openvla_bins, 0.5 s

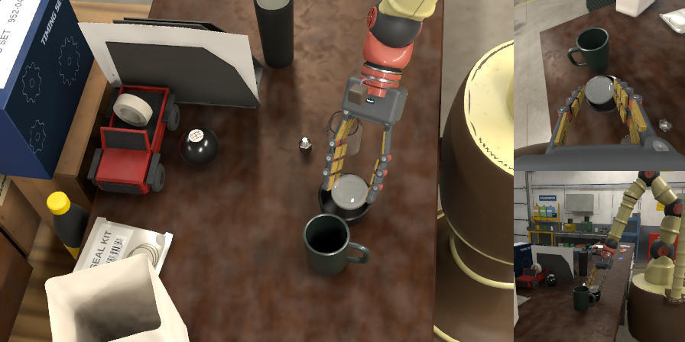R 162 22 1233, -20 93 30, -86 -32 40, 61. Camera 1149, -9 -50 -86

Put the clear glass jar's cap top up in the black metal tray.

128 131 132 128 128 128 147
